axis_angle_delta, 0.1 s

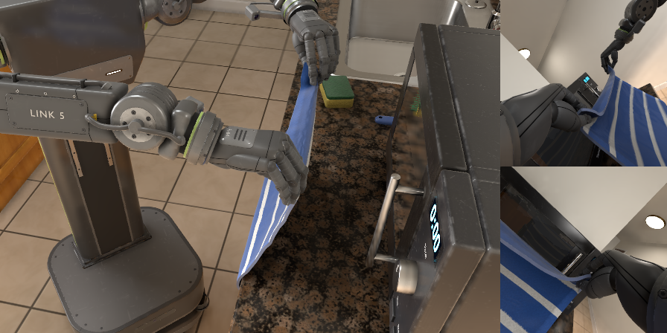R 687 93 1124, 40 40 -83, 58 59 56, 0, tips 14 40 102, 19 49 106, 2 42 104, -10 40 102, -23 41 92. L 503 277 1129, 54 -17 -83, -79 24 -56, 0, tips 13 -38 103, 17 -48 107, 2 -42 105, -10 -41 101, -23 -40 92. Camera 1014 -197 1545, -61 42 -67, 55 83 2

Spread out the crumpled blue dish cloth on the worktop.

right position: 0.7 0.6 0.0; rotation: -0.71 0.70 0.09 0.5; thumb: 0.5 3.2 -2.3; index: -0.3 -2.6 -1.3; middle: 0.1 -0.7 -0.5; ring: 0.0 0.0 0.0; little: 0.0 0.0 0.0
left position: 0.6 0.7 0.0; rotation: 0.16 -0.89 0.43 0.1; thumb: 0.2 -1.7 -0.8; index: 0.0 1.7 -0.6; middle: 0.1 0.4 -0.3; ring: 0.0 -0.1 0.1; little: 0.0 -0.1 0.0
